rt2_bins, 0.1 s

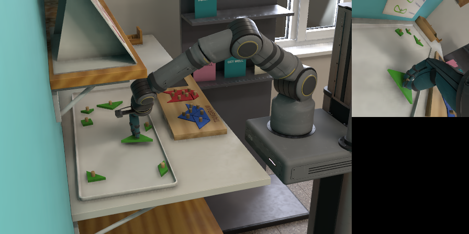R 530 -140 40, 0 0 -100, 0 -100 0, 5, tips 12 31 105, 21 48 106, 6 50 105. Base. Camera 740 1153 736, -23 -87 -44, -96 27 -3

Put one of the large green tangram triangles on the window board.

0 120 116 133 128 128 128 255 128 128 128 128 128 128 128 128 128 128 128 128
